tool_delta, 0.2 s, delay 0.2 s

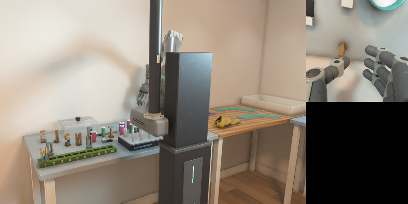R -52 428 1926, -15 99 3, -74 -9 -67, 30, tips 0 -28 176, 30 26 178, 0 26 178, -30 26 178. Base. Camera 555, 0 21 98, 100 -2 0

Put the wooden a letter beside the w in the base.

R490456524500499494501t500500500i500500500m500500501r500500500
